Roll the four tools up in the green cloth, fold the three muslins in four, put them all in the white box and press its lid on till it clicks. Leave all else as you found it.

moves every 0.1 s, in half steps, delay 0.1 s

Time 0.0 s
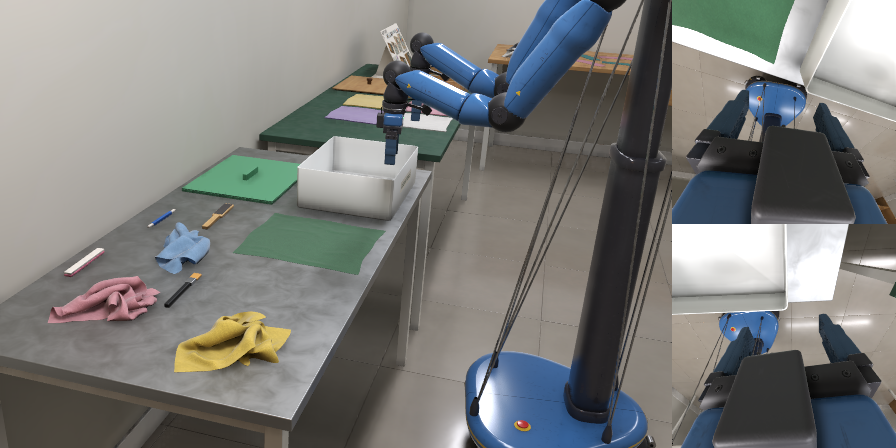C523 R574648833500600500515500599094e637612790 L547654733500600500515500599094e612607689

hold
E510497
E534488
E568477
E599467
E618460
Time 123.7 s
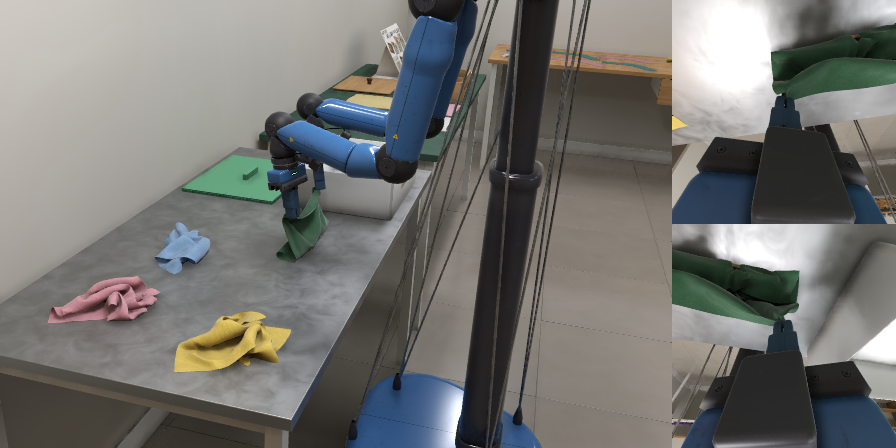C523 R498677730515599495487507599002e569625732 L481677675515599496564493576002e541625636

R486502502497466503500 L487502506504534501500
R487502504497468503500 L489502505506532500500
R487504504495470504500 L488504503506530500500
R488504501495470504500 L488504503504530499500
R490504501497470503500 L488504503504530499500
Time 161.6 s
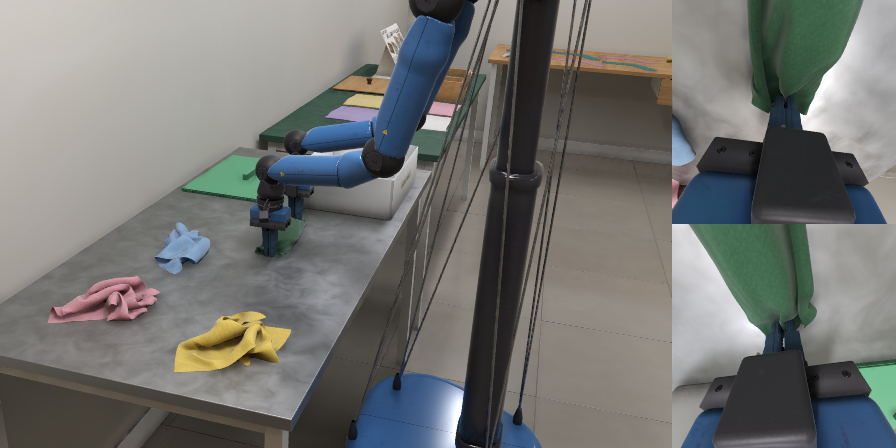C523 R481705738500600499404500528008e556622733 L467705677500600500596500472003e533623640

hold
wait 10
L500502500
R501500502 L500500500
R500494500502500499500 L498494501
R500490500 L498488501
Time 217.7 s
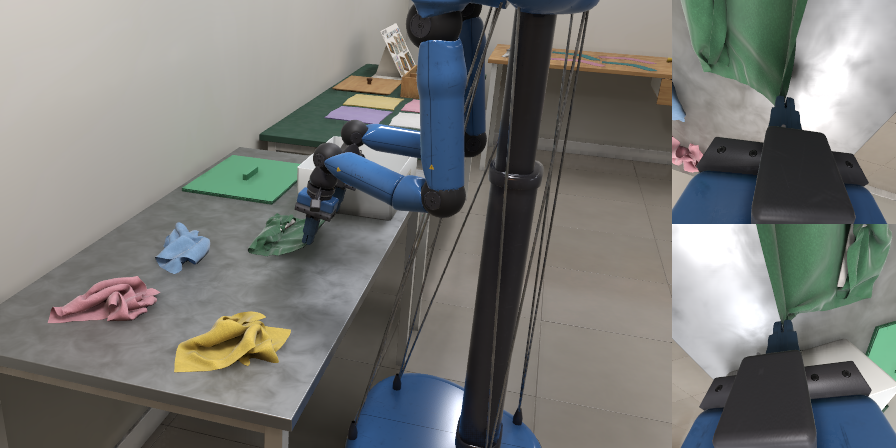C523 R509692729480598506406479528002e600638733 L492692671481598506594520472002e566638619

R544522487499500496500 L544522485499500496500
R538518489 L540520488
R529514492 L529516492499500498500
R519510494 L519510494
R510506497499498498500 L510504497
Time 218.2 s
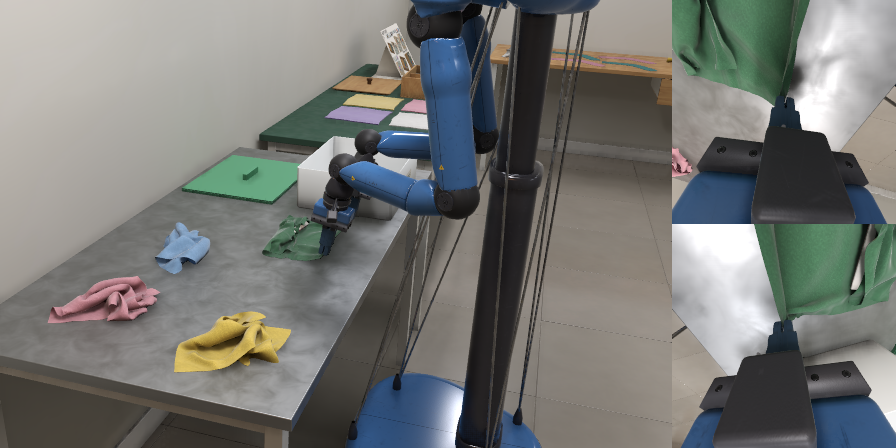C523 R520698726482598505406481528002e608636736 L503698668483598505594518472002e572636612

hold
hold
hold
hold
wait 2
R496490501501500502500 L496492501501500502500
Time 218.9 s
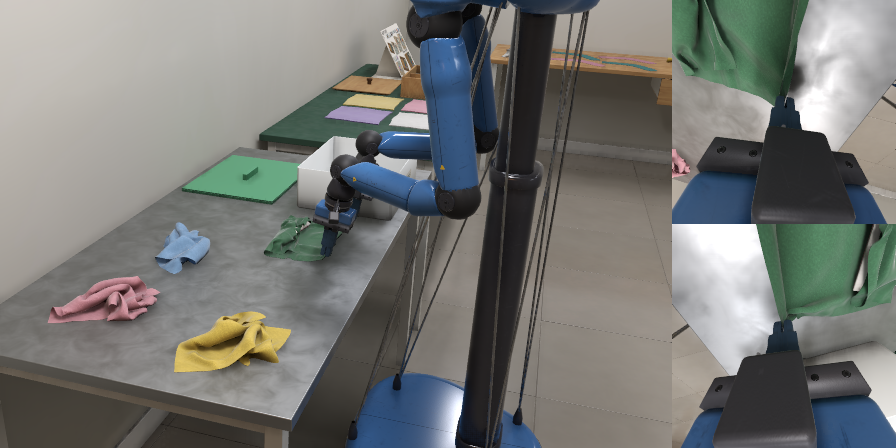C523 R520698726483598505405482527002e609635736 L503698667483598505594518472002e573636611

R492482502501502504500 L492482502501500504500
R490474503502502506500 L490474503502500506500
R488470503502500508500 L487470504502500506500
R485466504502500508500 L483466505502500508500
R481464506502500508500 L481462506503498510500
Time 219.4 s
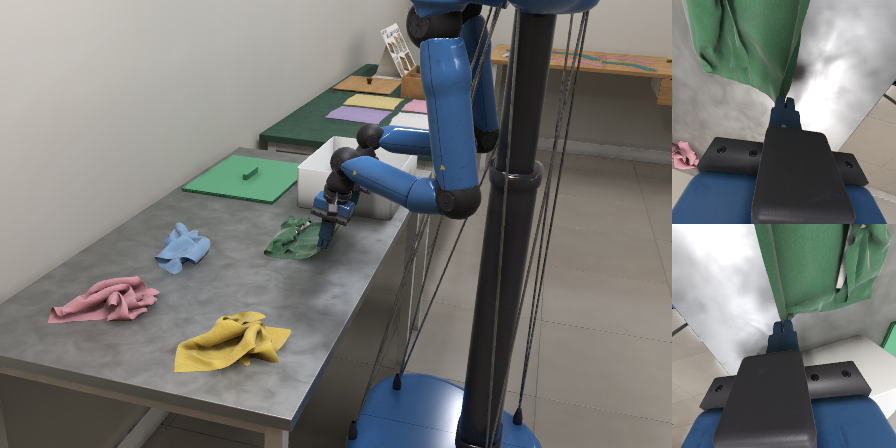C523 R518692726478597506407477528002e609635736 L501692668478597506593522472002e573636611

R479462506503500510500 L481462506503498510500
R481462506503500510500 L481464506502500508500
R481466506502500508500 L481468506502500508500
R481470506502500508500 L479470506502500508500
R479472506502500508500 L479472506502500506500
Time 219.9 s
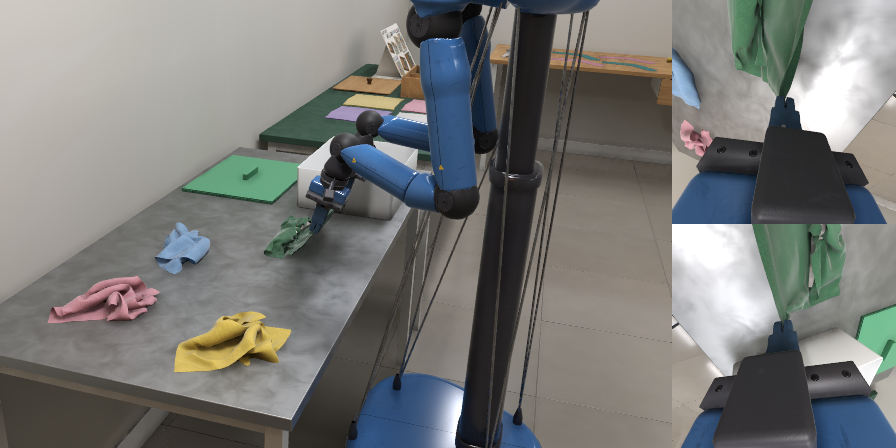C523 R512682728470595508409469527002e608636735 L495682670471595508591531474002e572636612

R477472507502500506500 L477472507502500506500
R477474507502500506500 L475472507502500508500
R475474507502500508500 L475474507502500508500
R476474509502500508500 L475474507502500506500
R474474510502500506500 L475474507502500506500
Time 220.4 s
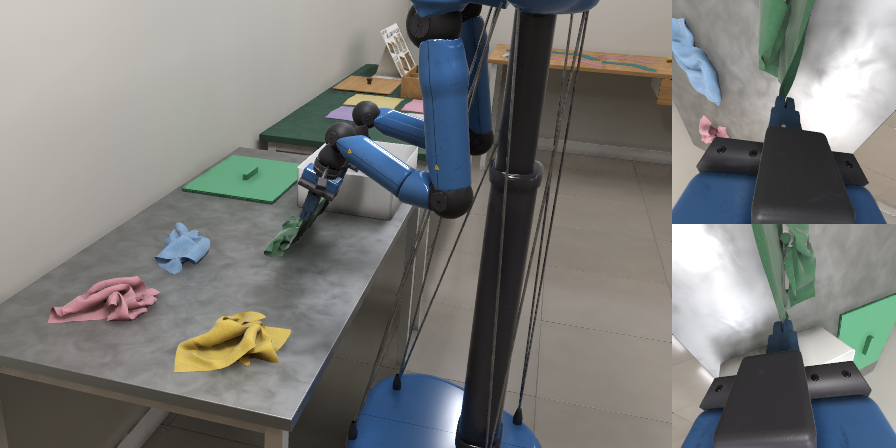C523 R506675730464593510411463526002e605637734 L488675672465593510589537474002e570637615

R473476508504500505500 L473476508502500506500
R473478508504500505500 L472478510502500506500
R473478508502500506500 L474480510502500506500
R471480508502500506500 L473480508502500506500
R469480509502500506500 L469480509502500506500
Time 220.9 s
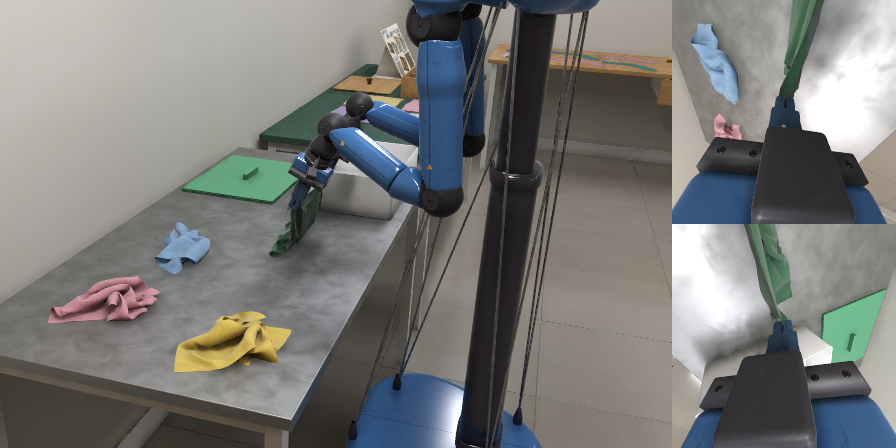C523 R498668732460591512413458526002e599638733 L481669674460591512587542475002e565638619

R465480510502500506500 L465480510502500506500
R462480511502500506500 L462480511502500506500
R460480512502500506500 L460480512502500506500
R460480512502500506500 L460480512502500506500
R464482511502500506500 L462482511502500506500
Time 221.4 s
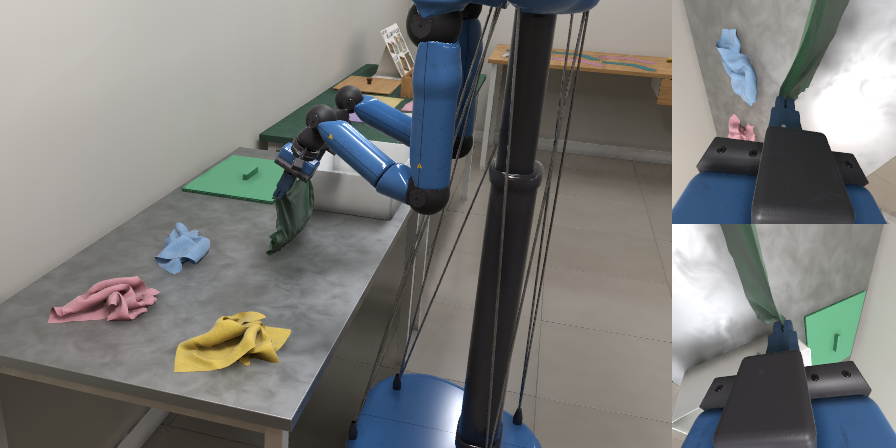C523 R488663735455588513415453525002e590639732 L471663677455589513585546475002e559639625

R468484511 L467484509502500506500
R472486510501502504500 L473486508
R481490506 L481490506501500504500
R488494503501500502500 L488494503
R494496502 L494496502
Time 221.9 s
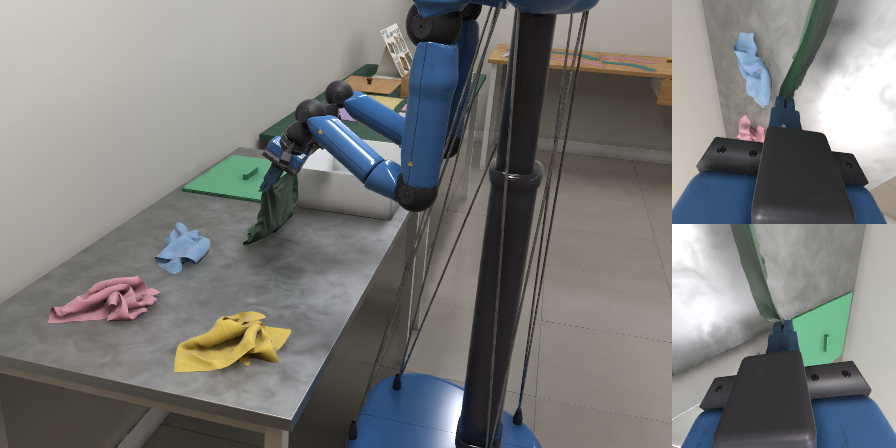C523 R480660738452587514417450525002e582639732 L463660679452587514583550476002e553639629

hold
hold
hold
hold
hold
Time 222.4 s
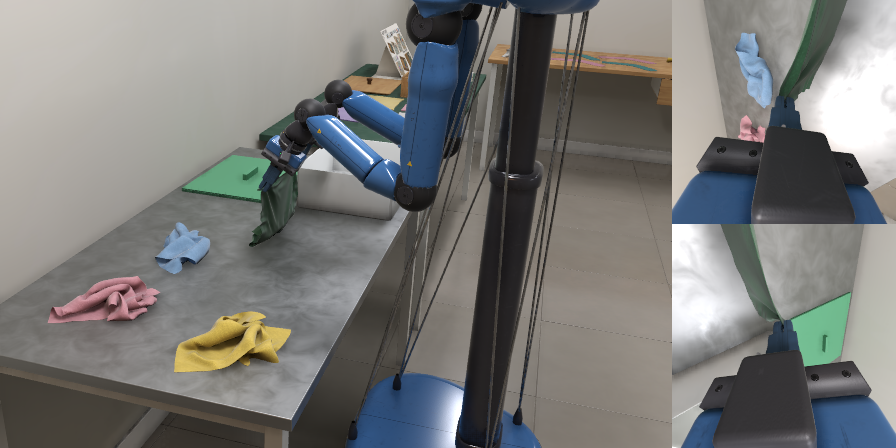C523 R480659738452587514417450525002e582639732 L462660679452587514583550476002e552639629

hold
hold
hold
hold
hold
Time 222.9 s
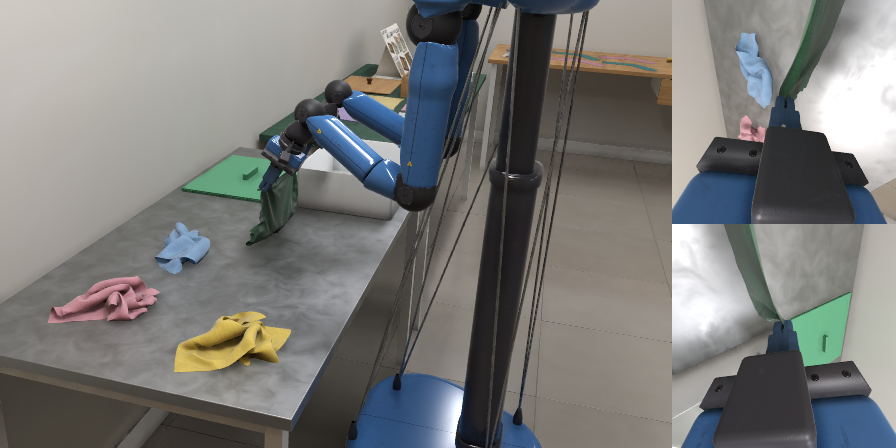C523 R480659738452587514417450525002e582639732 L462660679452587514583550476002e552639629

R492496502 L492496502
R485492504501500502500 L485492506
R477492507 L478490509501500502500
R473492508501498504500 L473492508501500504500
R471490508 L471492508
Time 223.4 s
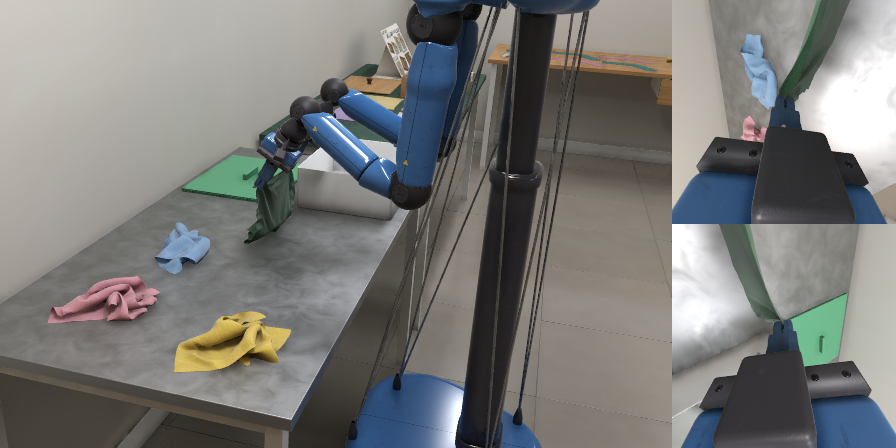C523 R476658739451586514417449525002e579639732 L459658680451586514583551476002e549639631

R471492508501500504500 L472492510501500504500
R471496508501500504500 L472494510501500504500
R471500508501500504500 L471498508501500504500
R469500509502500506500 L467500509502500506500
R467500509502500506500 L467502509502500506500
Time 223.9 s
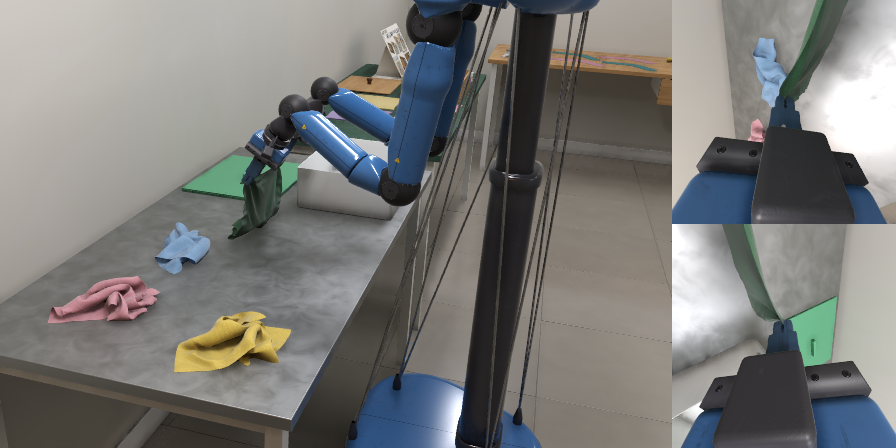C523 R467657741448584515419446524002e572638732 L450657683448584515581554477002e544638635

R467502509501500504500 L469502509501500504500
R471504508501500504500 L471502508501500504500
R479504508501500504500 L479504506501500504500
R487500506 L487502504
R494498502501500502500 L494498502501500502500
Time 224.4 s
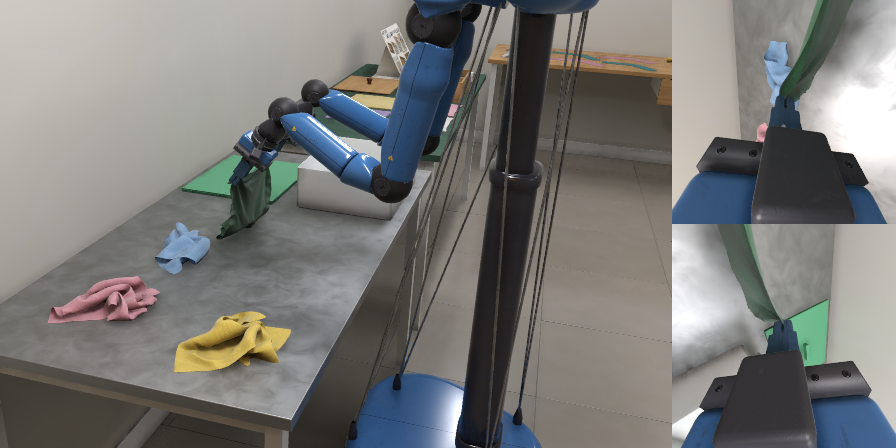C523 R460658744445582516421443523002e567638732 L443658685446582516579557477002e539637637

hold
hold
hold
hold
hold
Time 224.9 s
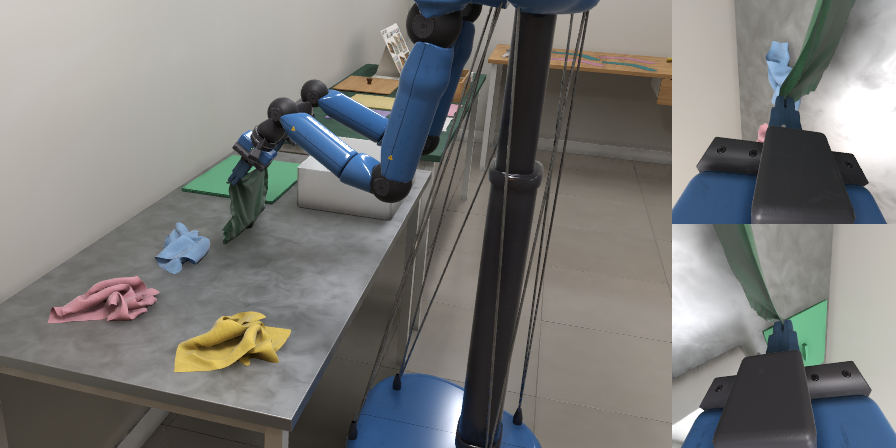C523 R459658744445582516421442523002e567638732 L442658685445582516579557477002e539637637

hold
hold
hold
hold
L500500500
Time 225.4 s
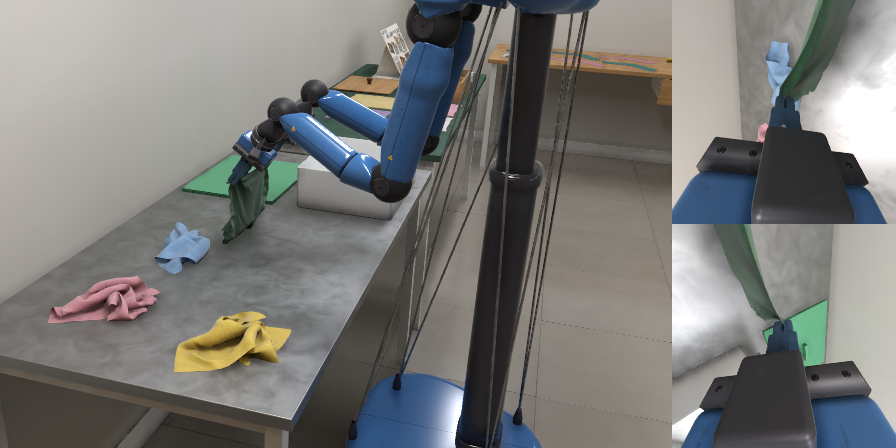C523 R459658744445582516421443523002e567638732 L442658685445582516579557477002e539637637

hold
hold
hold
R513502496499500498500 L515502496499500498500
R529506492499500496500 L529506492499500496500
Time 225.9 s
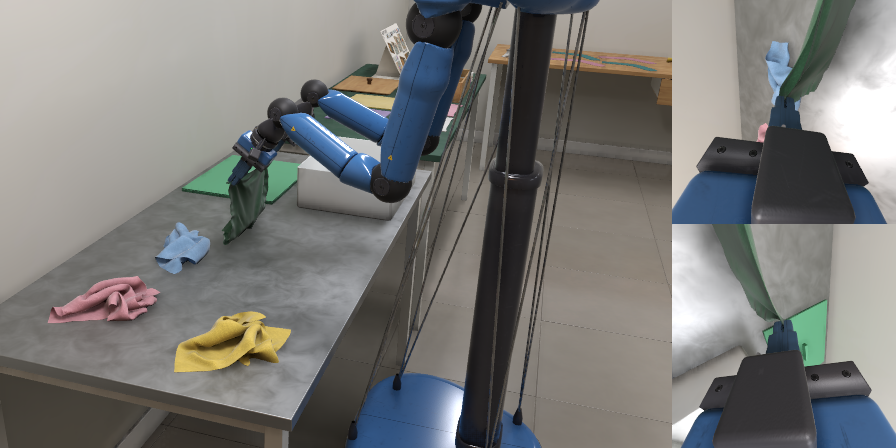C523 R460658743445582516421443523002e567638732 L442658685445582516579557477002e539637637

R542510488498500494500 L542510486499500496500
R550514485498502494500 L549512484498500494500
R553516482498502494500 L554516484498500492500
R553518482500500492500 L554518484498500492500
R550518485498500492500 L551518483498502492500
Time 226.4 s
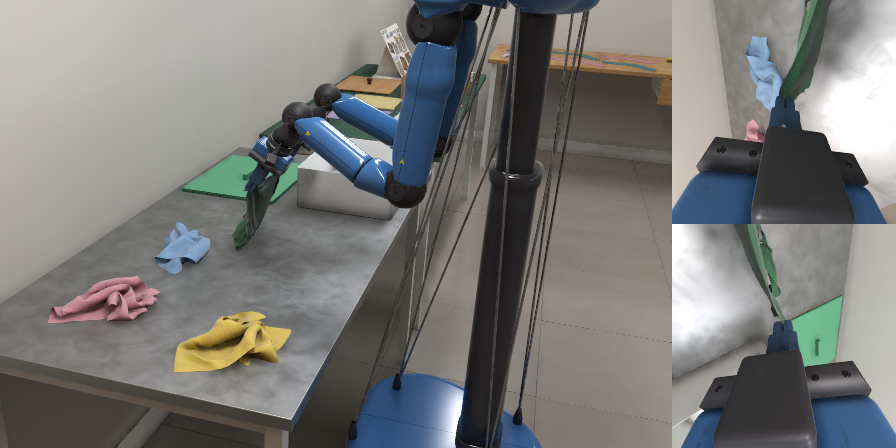C523 R472662740450585515419447524002e576639732 L455662682450585515582552476002e547639633

R548520486498500492500 L548518486498502494500
R546520487498500492500 L544520487498500494500
R544520487498500494500 L544520487498500494500
R544522487498500494500 L544522487498500492500
R544524487498500492500 L544524485498500492500
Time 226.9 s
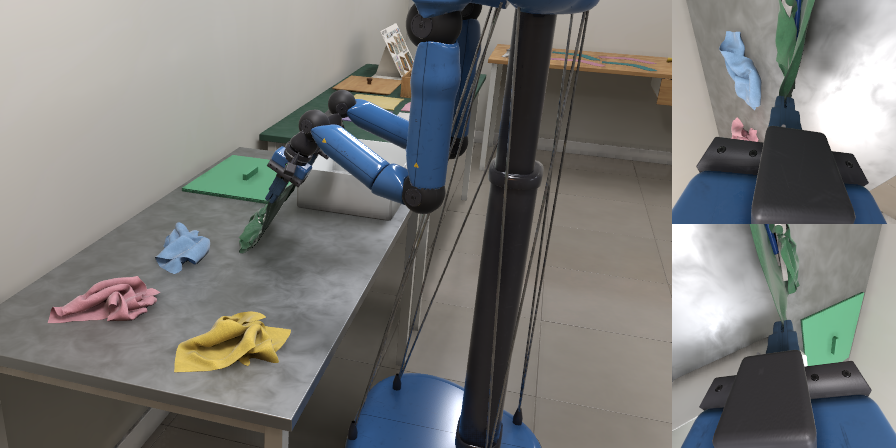C523 R485667736455588514415453525002e587639732 L468667678455588513585547475002e556639627

R542524486498500492500 L542526488498500492500
R540526486498500492500 L542526488498500494500
R540528488498500492500 L540526486498500492500
R540528488498500492500 L538528489498500492500
R538530489495500491500 L538532489497500490500
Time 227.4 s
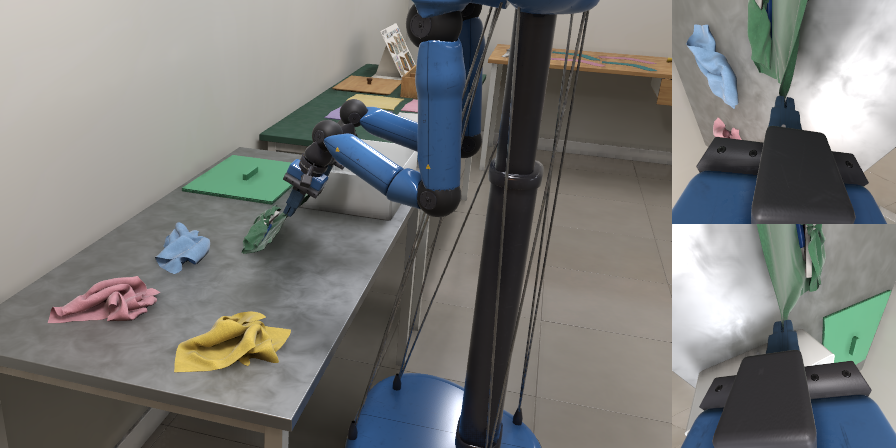C523 R497675732462592512412460526002e596638733 L480675674461592512588540474002e564638621

R536534489495500491500 L538534489497500490500
R535536490497500490500 L535534490497500490500
R535538490497500488500 L534538488497500488500
R533538491497500488500 L533540491497500488500
R533540491497500488500 L531540491497500488500
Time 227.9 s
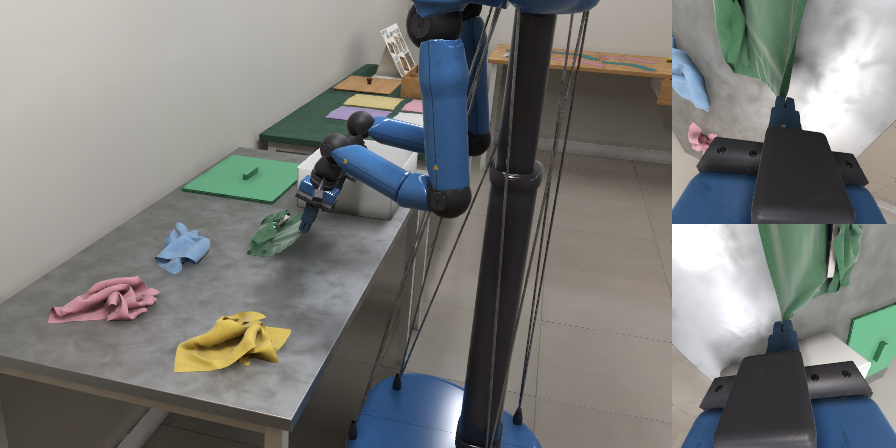C523 R507685730471595509409469527002e603637734 L490685671470595509591531473002e569637616

R531546491497500488500 L531544491496500487500
R529550492496500487500 L531550491496500487500
R529552492496500487500 L529554492496500487500
R526552490496500487500 L525552493496500487500
R521542492497500488500 L519540494497500490500
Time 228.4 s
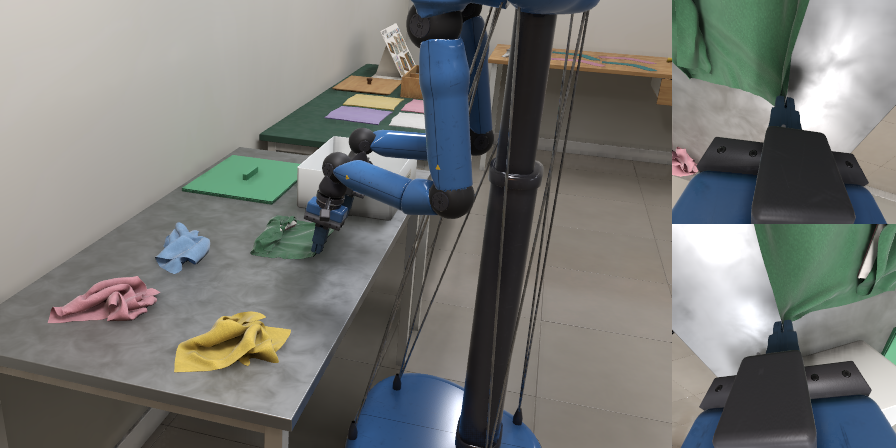C523 R515698727482598506406481528002e605637734 L498699669482598505594518472002e570637615

R513528496496500493500 L513526494498500492500
L507514496
R502502499
hold
hold
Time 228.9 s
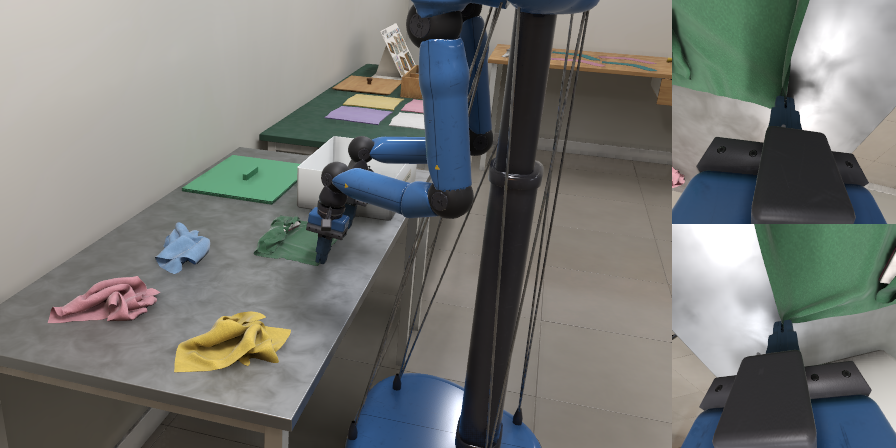C523 R518703726487599504405486528002e604637734 L500704668487599504595514472002e570637615

hold
hold
R500500500502500499510 L501500502500500500510
R500500500502500499509 L501500502500500500509
hold
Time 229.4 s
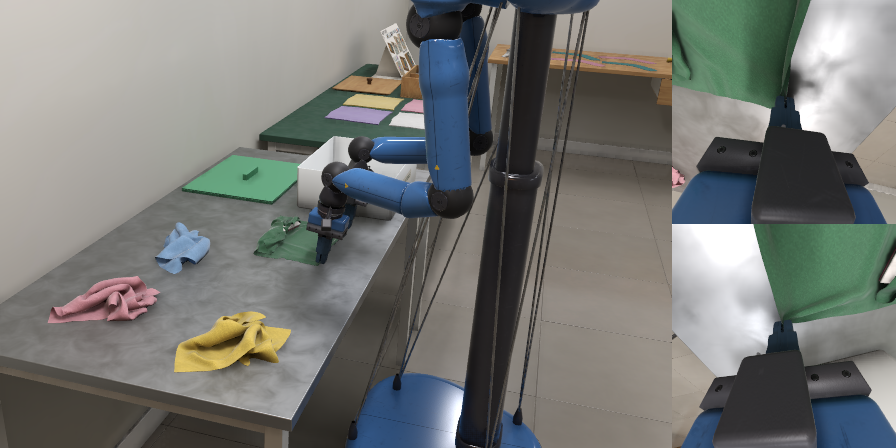C523 R518703726487599505405486528002e604637734 L500704668487599504595514472002e570637615

R501500502500498500513 L500498500500500500515
hold
R500500500500500500511 L500498500500500500511
hold
hold
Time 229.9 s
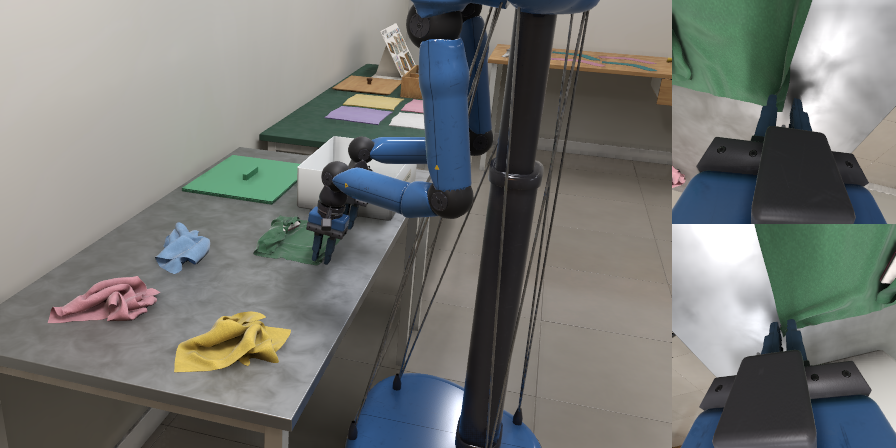C523 R518704727487599505405486528012e604637734 L500704668487599504595514472022e570637615

hold
R500496500500500500505 L501496502500500500505
R500488500 L501488502
R498478501500500500503 L500478500500500500503
R496464501 L498464499
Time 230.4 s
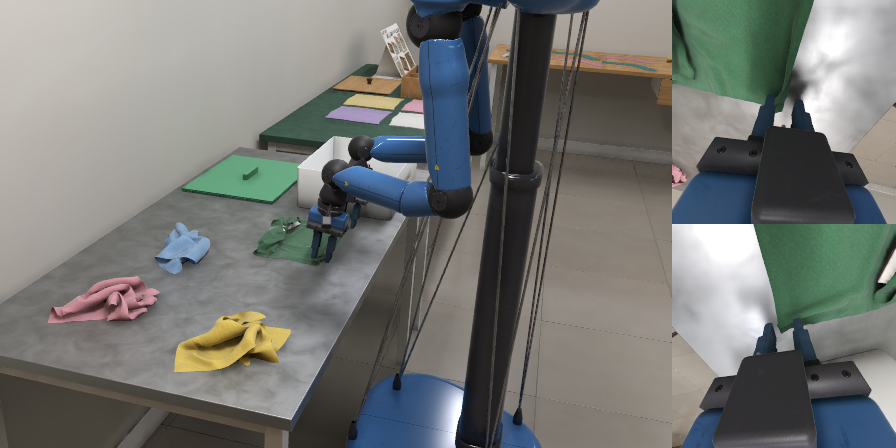C523 R518702727487599505405486528030e604637734 L500702668487599504595514472030e569637615

R494454502499500498500 L494452502
R484452503 L483452505499500498500
R470456503499500496500 L471456508499500496500
R459460503498500494500 L462460511499500496500
R456466505498500494500 L458466512498500494500
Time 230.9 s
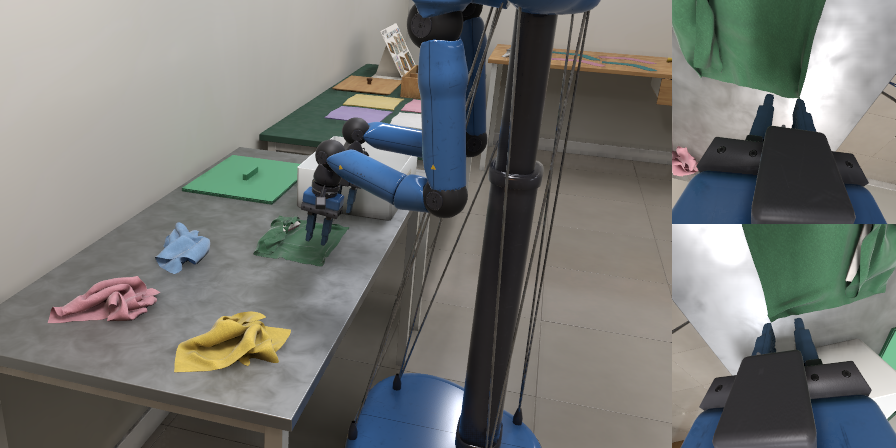C523 R513690727489599504405488528030e600638733 L496689670488599504595512472030e567638618

R464474504498500494500 L466474512498500494500
R475482501 L478482509
R487490500 L488490503
hold
hold
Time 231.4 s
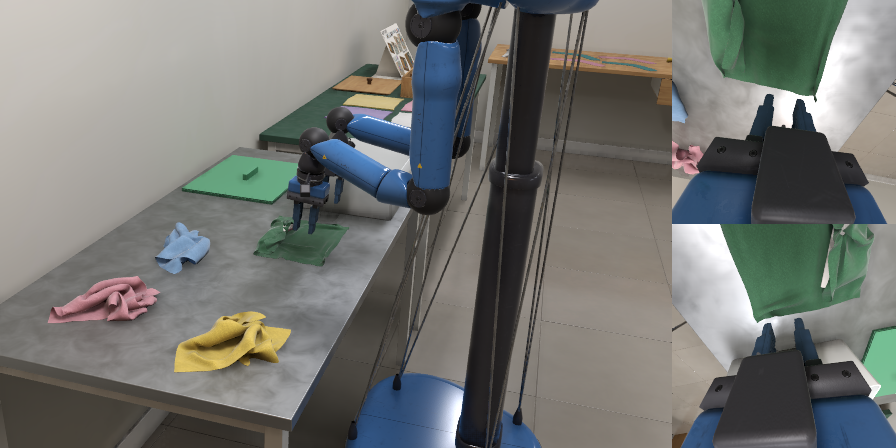C523 R505685728492600503404491528030e589639732 L489684672491600503596509472030e559639625

hold
R498500501500506500500 L498500501
R496500499498512499500 L494500500499500498500
R495500497498516499500 L492500500
R495500497498520501500 L491500498
